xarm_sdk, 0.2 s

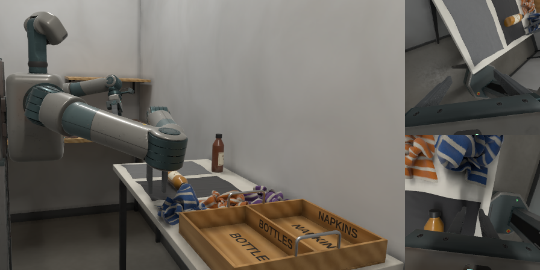R 426 -231 34, 0 0 -100, -100 3 0, 38. L 415 378 151, 2 -47 -88, -33 -84 44, 128. Base. Camera 32 -1506 445, 40 90 -16, 92 -40 4
right.set_servo_cartesian([426.3, -231.2, 33.5, -179.8, -0.1, -91.9])
right.set_gripper_position(254)
left.set_servo_cartesian([415.5, 378.0, 151.2, 153.4, -9.9, -16.4])
left.set_gripper_position(850)
base.move(0.0, 0.0, 0.0)

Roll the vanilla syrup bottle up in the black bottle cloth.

right.set_servo_cartesian([426.5, -231.5, 33.8, -179.8, 0.0, -91.9])
left.set_servo_cartesian([428.0, 326.8, 142.3, 152.1, -13.2, -26.1])
